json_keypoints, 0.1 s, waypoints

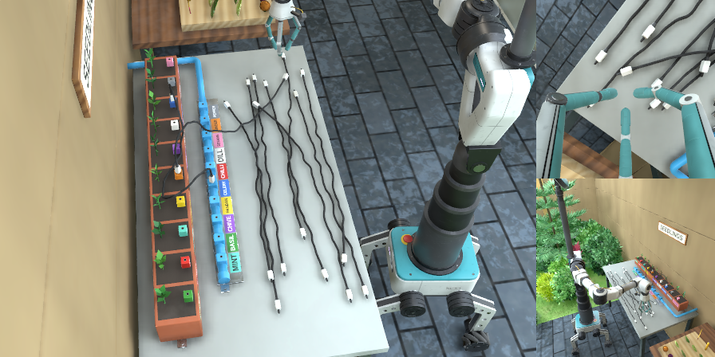R 552 -488 921, 0 0 -100, 94 35 0, 28, tips 0 -20 199, 17 10 200, -18 10 200. Base. Camera 602 1166 2294, 0 -62 -78, -100 0 0
{"arm": {"points": [551.4, -488.7, 1041.5, 529.6, -496.7, 921.4, 574.1, -480.0, 921.6], "thumb": [0.0, -20.4, 199.5], "index": [17.1, 10.0, 199.6], "middle": [-17.6, 10.1, 199.8]}, "base": [0.0, 0.0, 0.000]}

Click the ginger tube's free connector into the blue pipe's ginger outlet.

{"arm": {"points": [551.0, -488.8, 1040.4, 529.2, -496.3, 920.3, 573.7, -480.5, 920.5], "thumb": [0.0, -19.9, 198.8], "index": [17.0, 10.2, 200.1], "middle": [-17.7, 10.1, 199.7]}, "base": [0.0, -0.1, 0.000]}
